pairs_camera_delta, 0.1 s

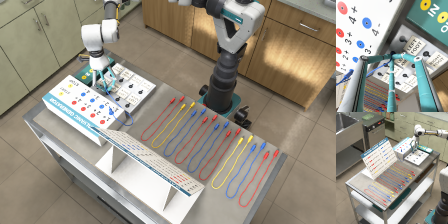R -282 -107 1350, 4 65 76, 59 -63 51, 3, tips 0 -9 199, 6 4 197, -6 3 199. Base. Camera 1157, 1 -55 -84

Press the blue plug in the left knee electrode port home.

position x=+0 y=+5 z=+6 rotation rx=+0.4 ry=+0.4 rz=-0.3 grip=-2 thumb thumb_x=+0 thumb_y=+3 thumb_z=-1 index index_x=-4 index_y=-2 index_z=+0 middle middle_x=+5 middle_y=-2 middle_z=-2 | base forward=+0 left=+0 turn_left=+0.0
